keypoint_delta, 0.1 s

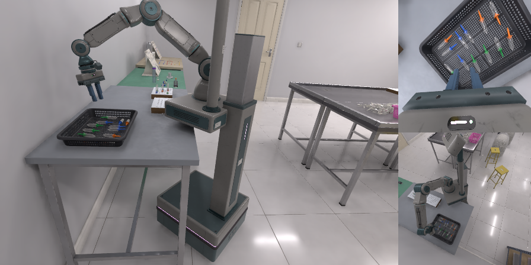R -462 321 990, 21 98 -1, -45 8 -89, 26. Base. Camera 465, 3 43 90, 100 -8 0

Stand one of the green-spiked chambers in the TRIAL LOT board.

R486526452491501503514496495
